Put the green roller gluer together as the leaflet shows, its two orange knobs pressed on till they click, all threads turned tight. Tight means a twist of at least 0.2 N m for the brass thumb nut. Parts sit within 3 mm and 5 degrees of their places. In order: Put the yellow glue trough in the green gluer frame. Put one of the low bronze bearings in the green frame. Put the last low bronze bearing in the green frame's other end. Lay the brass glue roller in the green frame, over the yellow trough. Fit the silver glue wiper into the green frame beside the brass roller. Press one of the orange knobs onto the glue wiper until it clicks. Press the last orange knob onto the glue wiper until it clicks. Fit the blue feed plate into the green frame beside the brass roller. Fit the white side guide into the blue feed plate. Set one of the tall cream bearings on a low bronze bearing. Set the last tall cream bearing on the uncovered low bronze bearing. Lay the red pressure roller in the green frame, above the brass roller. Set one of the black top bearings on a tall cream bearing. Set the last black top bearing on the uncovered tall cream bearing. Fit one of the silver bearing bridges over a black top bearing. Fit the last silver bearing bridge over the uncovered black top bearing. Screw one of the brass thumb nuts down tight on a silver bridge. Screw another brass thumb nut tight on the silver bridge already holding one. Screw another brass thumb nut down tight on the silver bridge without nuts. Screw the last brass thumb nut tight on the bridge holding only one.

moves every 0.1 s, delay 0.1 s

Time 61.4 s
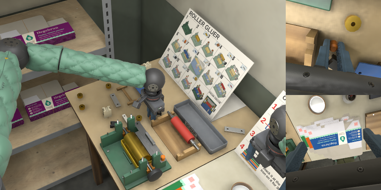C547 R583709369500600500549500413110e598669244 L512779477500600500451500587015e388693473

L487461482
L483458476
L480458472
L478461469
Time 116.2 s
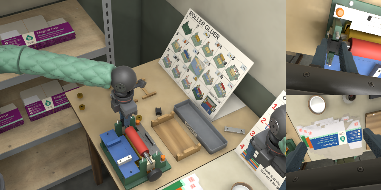C547 R583709369500600500549500413110e598669244 L486755452500600500549500413024e360691466

hold
L500499499500500500510
hold
hold
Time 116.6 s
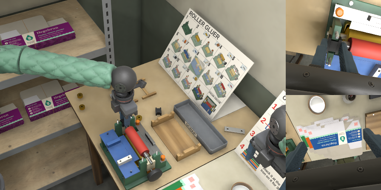C547 R583709369500600500549500413110e598669244 L486755452500600500549500413031e361691466

hold
hold
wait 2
L501483500500497500500
L504470504500492500506
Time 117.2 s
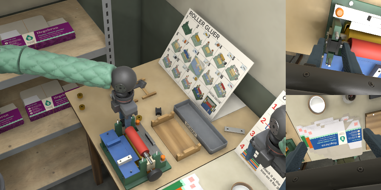C547 R583708369500600500549500413110e598669244 L486755452500600500549500413034e360691466

L517473516500481500500
L530486529500471500500
L538501537500467500500e542503512
L539513538500468500500e542507510
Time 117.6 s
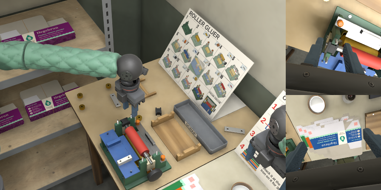C547 R583708369500600500549500413110e598669244 L493746459500600500569500428040e367691468

L537520537501471500500e542508509
L534525534501472500500e540512507
L532529532501472499500e542513506
L530533529501473499500e538516504
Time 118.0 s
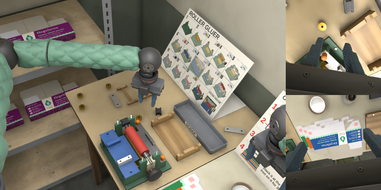C547 R583709369500600500549500413110e598669244 L508754475499600499594500465040e382693472

L523535523501476500500e535515503
L514530514501482500500
L507519507501489499500
L501505502501496499500
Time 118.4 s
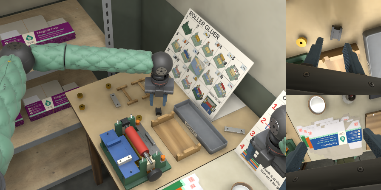C547 R583709369500600500549500413110e598669244 L518768485499600499600501498040e393698473

hold
L499498498
L500500498
L501508498
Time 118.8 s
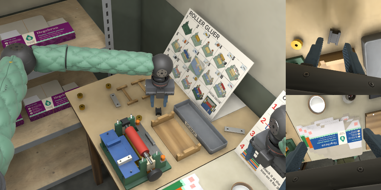C547 R583708369500600500549500413110e598669244 L519770486500600500600500502040e393698473

L500515499500499500500
L500518499
L500514499
L500510498
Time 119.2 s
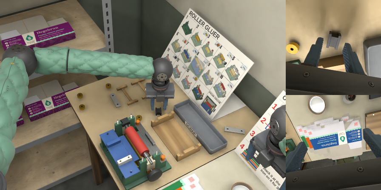C547 R583709369500600500549500413110e598669244 L519776486500600500600500503040e394700473

L500504498
L500500499
hold
L499498499500500500460
